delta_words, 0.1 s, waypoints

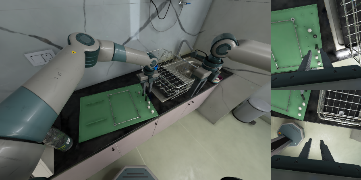R 324 403 368, 0 100 0, 87 -1 50, 34. L 87 544 512, 1 100 0, 94 -1 34, 34. Base. Head 0 46. Camera 1524, 0 72 69, 100 0 0

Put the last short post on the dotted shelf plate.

R right 8 down 3 away 1 cw 1 tipleft 1 L right 7 down 1 away 1 cw 1 B501499499 E499500
